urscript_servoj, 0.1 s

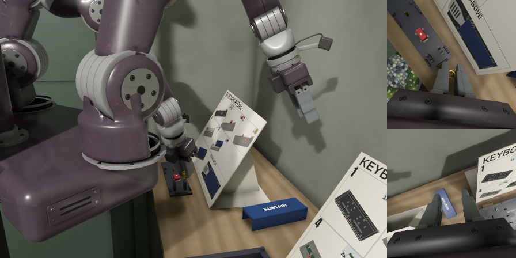R joints 7 16 11 114 132 -24 82, 475 -311 325, 32 -35 -88, -73 -69 1, 40. L joints -36 12 83 61 -70 17 -68, 411 6 96, 39 5 -92, 16 -99 1, 15. Torso joints 809. Base. Camera -217 -582 522, 71 63 -32, 67 -74 1
servoj([0.1260, 0.2846, 0.1855, 1.9878, 2.2959, -0.4223, 1.4239]) # right
rq_move(146) # right
servoj([-0.6338, 0.2150, 1.4523, 1.0714, -1.2224, 0.2947, -1.1831]) # left
rq_move(213) # left
set_torso([0.809])
set_base([0.000, 0.000, 0.0000])

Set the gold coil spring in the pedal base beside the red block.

servoj([0.1257, 0.2848, 0.1858, 1.9872, 2.2947, -0.4228, 1.4251]) # right
servoj([-0.4751, 0.1800, 1.4562, 1.1033, -1.2983, 0.2427, -1.2549]) # left
rq_move(255) # left
set_base([0.000, 0.000, 0.0001])
